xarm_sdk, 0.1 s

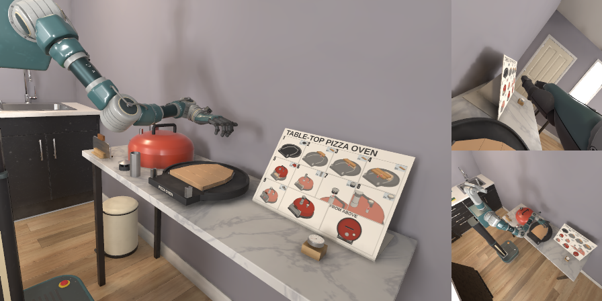R 558 -467 1056, 6 -57 -82, 4 -82 58, 0, tips 64 96 79, 23 80 105, 5 84 111, -14 79 106, -32 69 91. Base. Camera -161 -1136 1284, 72 65 -26, 69 -72 9
arm.set_servo_cartesian([557.8, -467.2, 1056.0, 144.7, -1.4, 3.6])
arm.set_gripper_position(0)
arm.move_thumb(64.3, 95.7, 79.3)
arm.move_index(23.3, 80.4, 104.9)
arm.move_middle(5.1, 84.0, 111.3)
arm.move_ring(-13.5, 78.5, 105.5)
arm.move_little(-31.5, 68.6, 91.1)
base.move(0.0, 0.0, 0.0)

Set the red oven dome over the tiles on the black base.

arm.set_servo_cartesian([557.4, -466.8, 1056.3, 144.7, -1.4, 3.6])
arm.move_thumb(64.4, 95.6, 79.4)
arm.move_index(23.3, 80.3, 104.9)
arm.move_middle(5.0, 83.9, 111.3)
arm.move_ring(-12.7, 78.6, 105.4)
arm.move_little(-31.6, 68.6, 91.1)
base.move(6.7, 63.0, 0.0)
